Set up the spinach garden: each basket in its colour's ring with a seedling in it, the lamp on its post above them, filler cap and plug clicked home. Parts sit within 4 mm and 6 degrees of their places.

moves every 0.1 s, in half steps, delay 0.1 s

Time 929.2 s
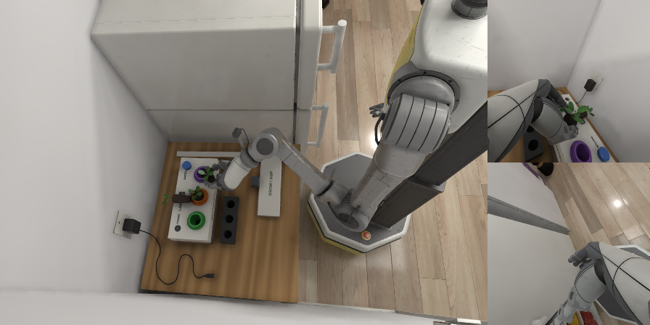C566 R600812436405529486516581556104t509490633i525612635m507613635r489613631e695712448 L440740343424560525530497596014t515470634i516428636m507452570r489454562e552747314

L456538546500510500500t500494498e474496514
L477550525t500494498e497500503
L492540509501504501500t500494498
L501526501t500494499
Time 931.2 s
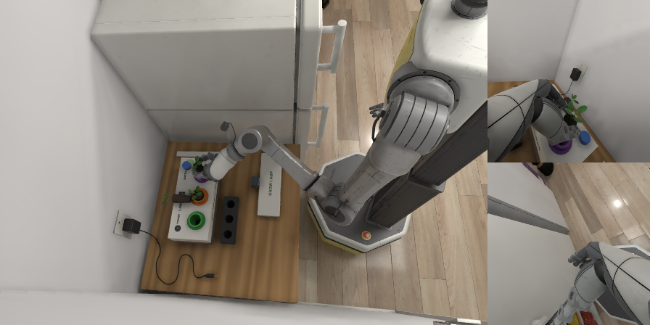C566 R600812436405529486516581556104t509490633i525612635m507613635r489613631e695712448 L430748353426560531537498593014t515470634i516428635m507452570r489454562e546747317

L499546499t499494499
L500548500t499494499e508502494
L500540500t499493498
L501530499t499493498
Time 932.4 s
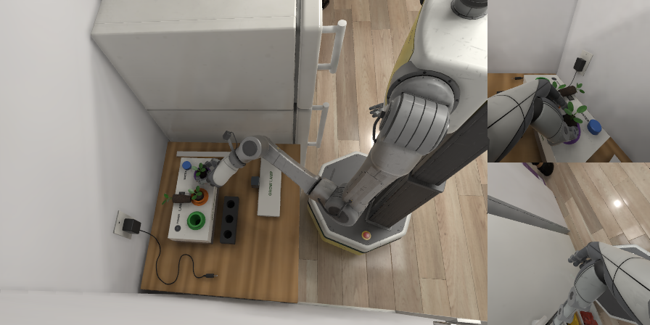C566 R600812436405529486516581556104t509490633i525612635m507613635r489613631e695712448 L429763353427561530537498593017t515472634i516426635m507452570r489454562e549747317

Lt499507500i500493500m500501505r500501504
Li500495500m500500507r500502507
Lm500500507r500502507
Lm499500505
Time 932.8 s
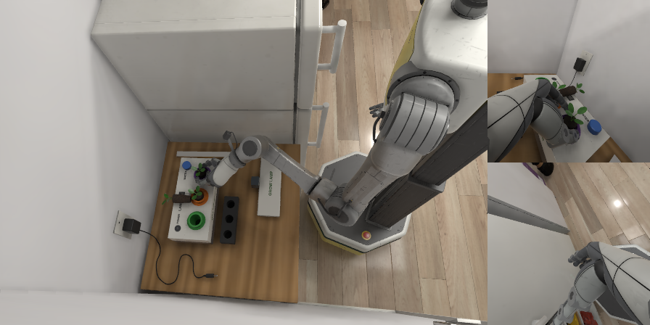C566 R600812436405529486516581556104t509490633i525612635m507613635r489613631e695712448 L429763353427561530537498593026t514478634i516420635m507453574r489456566e549747317

Lr500500502
Lm500500502r500500502
hold
hold
L515488495
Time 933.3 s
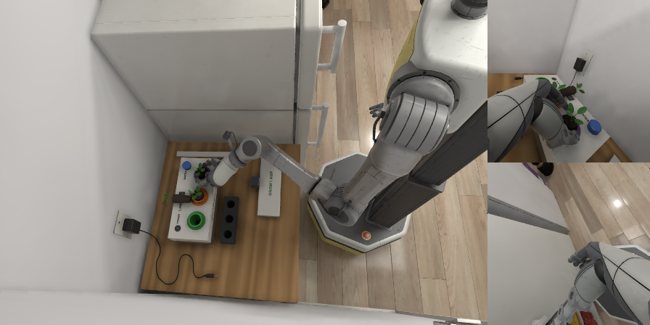C566 R600812436405529486516581556104t509490633i525612635m507613635r489613631e695712448 L429763353427561530537498593027t514479634i516420635m507453580r489457571e549747317

L531476487t500502500i500498500
L544464481
L546458479499498499500e526500480
L528454475488490489500
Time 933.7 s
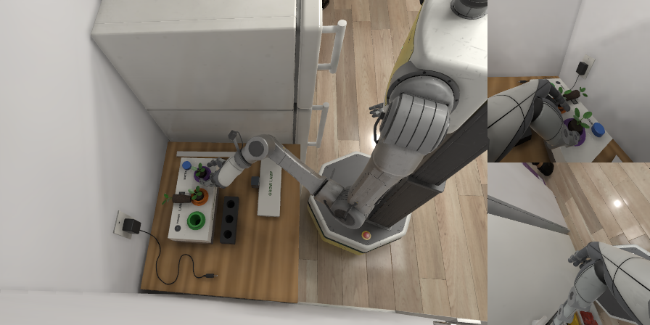C566 R600812436405529486516581556104t509490633i525612635m507613635r489613631e695712448 L436757350427561530537498593029t513481634i516418635m507453580r489457572e553748315

L503454470479482478500
L475458472476478470500
L455466475476476467500
L441472476480476463500e384470551
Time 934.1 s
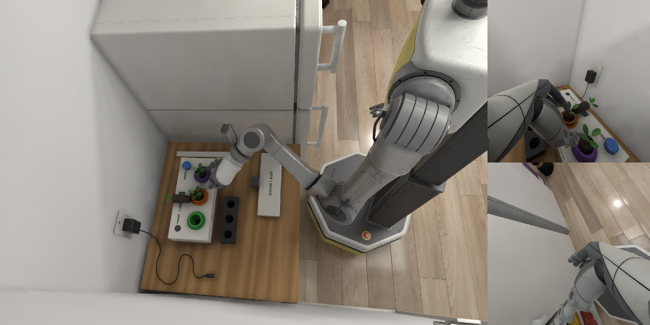C566 R600812436405529486516581556104t509490633i525612635m507613635r489613631e695712448 L436749343435575513525506597030t513481634i516418635m507453580r489457572e546747318

L436476475484476461500e379460553
L435476473490476461500e387454568
L434480472495478458500e396450584
L434486475499480456500e398438580
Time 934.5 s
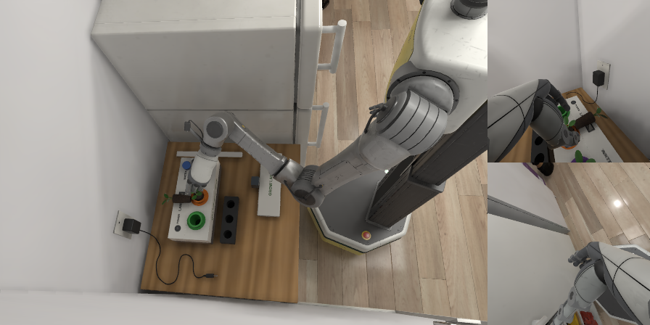C566 R600812436405529486516581556104t509490633i525612635m507613635r489613631e695712448 L423745337457590496511510599030t513481634i516418635m507453580r489457572e523740329

L435490476504482457500e398426567
L436494475508486459500e402416560
L439502475512490457500e405406551
L449510478514492461500e414406533
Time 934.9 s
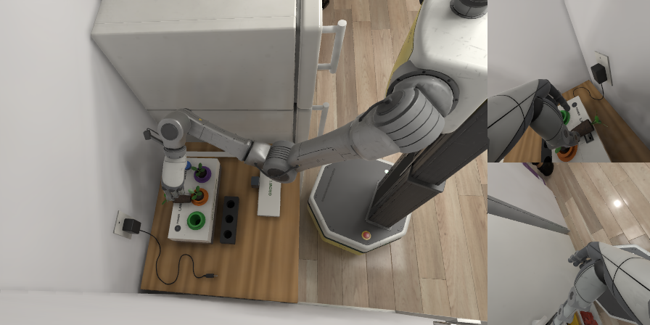C566 R600812436405529486516581556104t509490633i525612635m507613635r489613631e695712448 L411745332488599496502504600030t513481634i516418635m507453580r489457572e502725344

L459514482513494468500
L475516488509498478500
L487514494506498487500
L497512497504498493500
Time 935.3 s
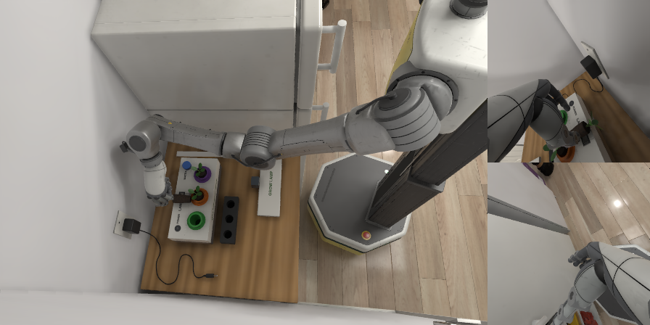C566 R600812436405529486516581556104t509490633i525612635m507613635r489613631e695712448 L404748329510599504499496600030t513481634i516418635m507453580r489457572e487708348

L500506497503500497500
hold
hold
hold
L504520501500500500500
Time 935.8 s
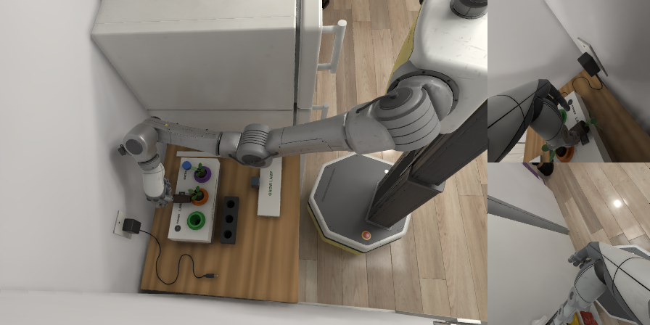C566 R600812436405529486516581556104t509490633i525612635m507613635r489613631e695712448 L404750329513599506498494600030t513481634i516418635m507453580r489457572e485705348

L507540501500500497500
L509554502
L509552502t500498500i500501500
L509546502t500496499i500502500r500500499
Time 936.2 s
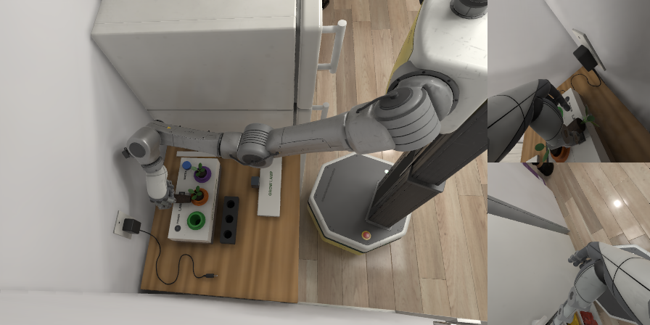C566 R600812436405529486516581556104t509490633i525612635m507613635r489613631e695712448 L405757330514599506498494600030t513481634i516418635m507453580r489457572e485705349

L507534501t501492499i501507500m500500497r500500497
L506516500t500499500i500500501m499500500r499500500
Lt500502500i500499500m500500501r500500501
hold
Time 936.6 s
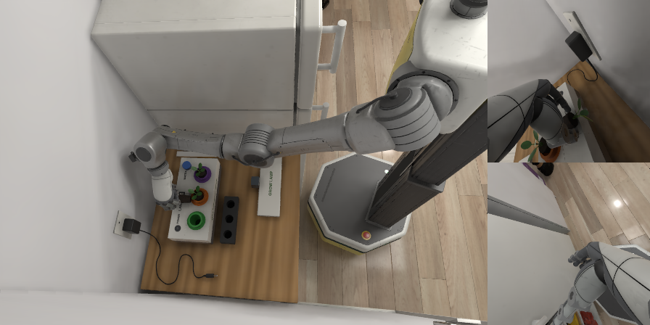C566 R600812436405529486516581556104t509490633i525612635m507613635r489613631e695712448 L406765330514599506498494600022t514476634i517422636m507453579r489457570e486706349

Lt500499501i499503500
Lt501495500i500507500
Lt501492500i500510500
Lt501495500i500506500
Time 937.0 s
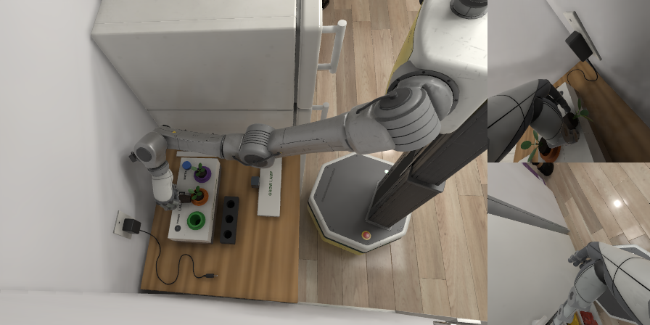C566 R600812436405529486516581556104t509490633i525612635m507613635r489613631e695712448 L406765330514599506498494600023t514476634i516423636m507453580r489457571e486707349

Lt501497500i500505500
Lt500499499i500503499
Lt500494499i501507498m500500497r500500497
Lt500494499
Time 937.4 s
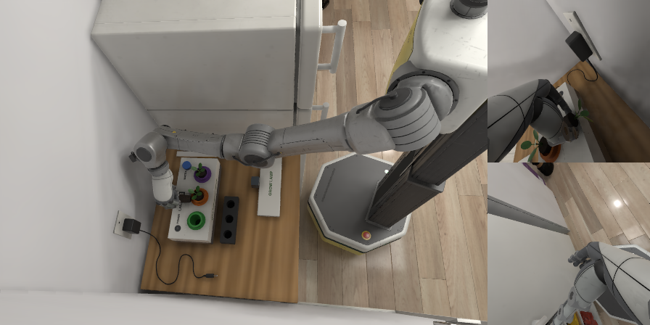C566 R600812436405529486516581556104t509490633i525612635m507613635r489613631e695712448 L406765330514599506498494600016t515473634i516429635m507453580r489457571e486707349

Lt501493499i501506499m500500496r500500497
Lt500493499i500507499m500500497r500500497
L503498500t500493499m500500497r500500497
Li501507498m500500497r500500497
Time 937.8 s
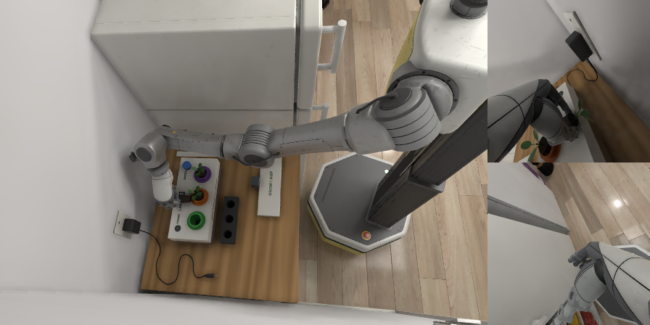C566 R600812436405529486516581556104t509490633i525612635m507613635r489613631e695712448 L406765330514599506498494600015t515472634i516430636m507453575r489456567e486707349

hold
L503496500t500493498m500500497r500499498
L503488500
L506478500t500493498m500499497r500499498
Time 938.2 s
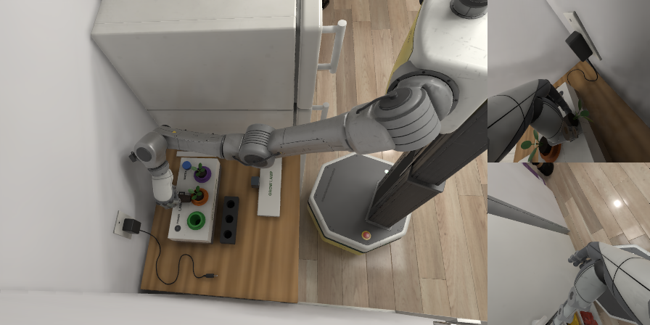C566 R600812436405529486516581556104t509490633i525612635m507613635r489613631e695712448 L406764330514599506498494600015t515472634i517430635m507453572r489456564e486707349

L507468498
L507462498
L506464500
L504470501
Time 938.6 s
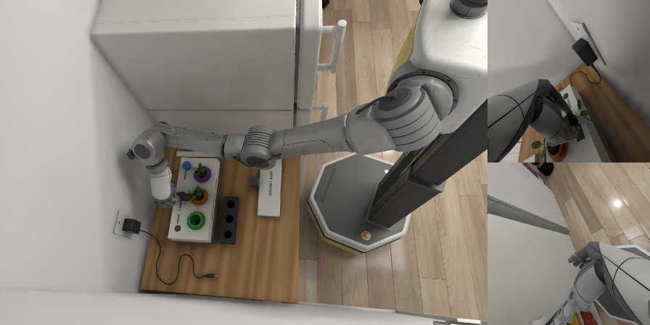C566 R600812436405529486516581556104t509490633i525612635m507613635r489613631e695712448 L407758330514599506498494600015t515472634i517430635m507452570r489455562e487708348

L504478501
L504484501
hold
L503494500
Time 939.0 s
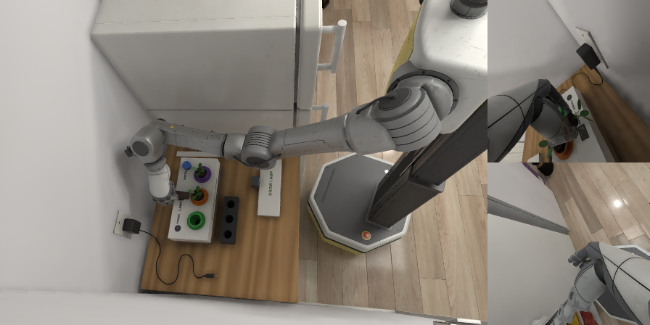C566 R600812436405529486516581556104t509490633i525612635m507613635r489613631e695712448 L407754330514599506498494600015t515472634i517430635m507452569r489455562e487708348

hold
hold
hold
L506464497496500510500
L508434494494498522500
